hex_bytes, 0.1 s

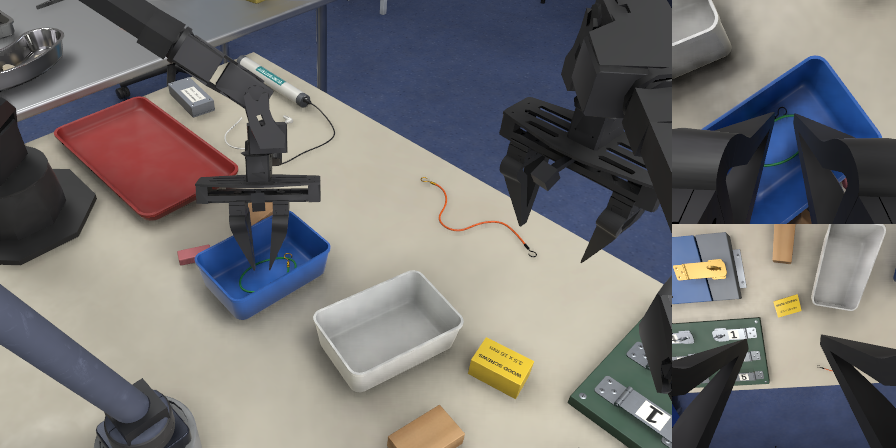R 211 412 450, -2 100 -2, -67 0 74, 66. L -89 581 579, 1 90 -44, -100 0 -3, 18. Camera 635, 0 67 74, 100 -1 0

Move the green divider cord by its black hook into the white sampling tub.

80080080080080080000080880486E8018097F9BB7
